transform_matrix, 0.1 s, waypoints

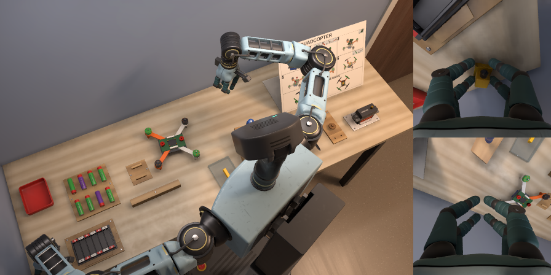R 423 -279 270, 0 0 -100, -11 99 0, 5, tips 19 -11 131, 19 10 131, -19 10 131, -19 -11 131. L 458 569 27, 16 13 -98, -61 79 0, 22, tips 18 18 131, 19 -20 131, -19 -20 131, -19 20 131. Base. Camera -105 427 1477, 31 -36 -88, -72 -69 3
right matrix: -0.994 -0.107 0.001 0.423 -0.107 0.994 -0.001 -0.279 -0.001 -0.001 -1.000 0.270; gripper: 0.005; thumb: 0.019 -0.011 0.131; index: 0.019 0.010 0.131; middle: -0.019 0.010 0.131; ring: -0.019 -0.011 0.131
left matrix: -0.775 -0.611 0.162 0.458 -0.597 0.792 0.130 0.569 -0.207 0.004 -0.978 0.027; gripper: 0.022; thumb: 0.018 0.018 0.131; index: 0.019 -0.020 0.131; middle: -0.019 -0.020 0.131; ring: -0.019 0.020 0.131
base: 0.000 0.000 0.000

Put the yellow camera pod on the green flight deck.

right matrix: -0.994 -0.107 0.002 0.422 -0.107 0.994 -0.001 -0.279 -0.002 -0.001 -1.000 0.270; gripper: 0.006; index: 0.019 0.011 0.131; middle: -0.019 0.010 0.132; ring: -0.019 -0.010 0.132
left matrix: -0.774 -0.612 0.165 0.459 -0.599 0.791 0.123 0.569 -0.206 -0.004 -0.979 0.028; gripper: 0.017; thumb: 0.018 0.014 0.131; index: 0.019 -0.017 0.131; middle: -0.019 -0.016 0.131; ring: -0.019 0.016 0.131
